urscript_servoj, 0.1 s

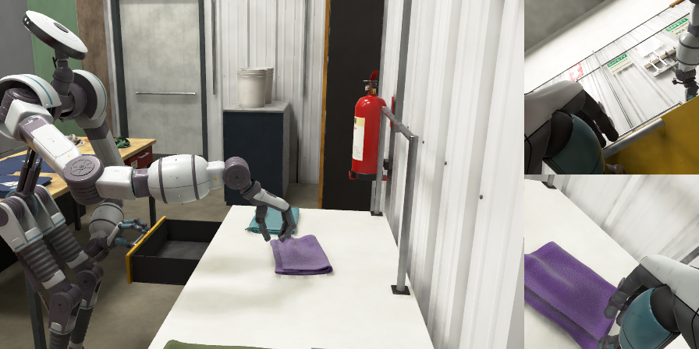R joints 84 36 -50 58 63 -56 -6, 972 -344 925, 4 1 -100, 95 31 4, 25, tips 22 36 153, 30 81 154, 6 80 155. L joints 27 32 -86 95 -114 -95 118, 378 19 734, 99 -7 -11, -11 1 -99, 35, tips 21 -31 153, 30 -86 155, 6 -86 154. Torso joints 487. Base. Camera 1114 -1736 1502, -13 96 -26, 99 13 0
servoj([1.4594, 0.6251, -0.8766, 1.0135, 1.0977, -0.9820, -0.1065]) # right
rq_move(202) # right
set_thumb([0.022, 0.036, 0.153]) # right
set_index([0.030, 0.081, 0.154]) # right
set_middle([0.006, 0.080, 0.155]) # right
servoj([0.4731, 0.5566, -1.5019, 1.6613, -1.9941, -1.6513, 2.0544]) # left
rq_move(180) # left
set_thumb([0.021, -0.031, 0.153]) # left
set_index([0.030, -0.086, 0.155]) # left
set_middle([0.006, -0.086, 0.154]) # left
set_torso([0.487])
set_base([0.000, 0.000, 0.0000])

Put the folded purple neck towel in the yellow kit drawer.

set_thumb([0.022, 0.036, 0.154]) # right
set_middle([0.006, 0.081, 0.155]) # right
servoj([0.4708, 0.5609, -1.5187, 1.6736, -1.9909, -1.6612, 2.0419]) # left
rq_move(181) # left
set_thumb([0.021, -0.030, 0.153]) # left
set_index([0.030, -0.085, 0.155]) # left
set_middle([0.006, -0.085, 0.154]) # left
